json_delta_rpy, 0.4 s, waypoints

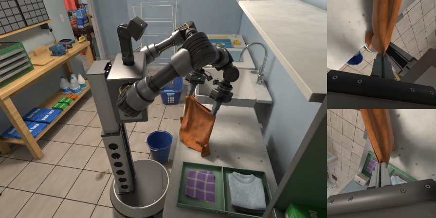R 474 -219 1114, -33 -16 -93, 84 40 -37, 2. L 383 -30 1116, -33 -16 -93, -84 -40 37, 3. Base. Camera 206 -995 1713, 1 81 -58, 100 -5 -4

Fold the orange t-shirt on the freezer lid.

{"right": {"position": {"x": 30.6, "y": 14.5, "z": -28.2}, "rotation": {"roll": 1.2, "pitch": -2.3, "yaw": 0.2}, "grip": 0.00}, "left": {"position": {"x": 31.2, "y": 15.4, "z": -28.7}, "rotation": {"roll": 1.0, "pitch": -2.1, "yaw": 0.2}, "grip": 0.00}}
